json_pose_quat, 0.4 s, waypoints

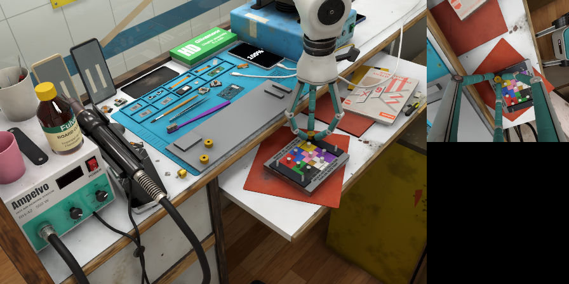R 610 -109 752, -1 0 -100, -60 80 0, 20, tips 0 -17 199, 13 10 198, -13 10 199. Base. Camera 235 498 1339, 57 -49 -65, -70 -71 -8
{"arm": {"position": [0.610, -0.109, 0.752], "rotation": [0.003, 0.315, -0.949, -0.001], "gripper": 0.020, "thumb": [0.000, -0.017, 0.199], "index": [0.013, 0.010, 0.198], "middle": [-0.013, 0.010, 0.199]}, "base": [0.000, 0.000, 0.000]}

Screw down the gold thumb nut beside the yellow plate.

{"arm": {"position": [0.610, -0.109, 0.748], "rotation": [0.003, 0.495, -0.869, -0.001], "gripper": 0.023, "thumb": [0.000, -0.018, 0.200], "index": [0.015, 0.009, 0.199], "middle": [-0.016, 0.009, 0.200]}}
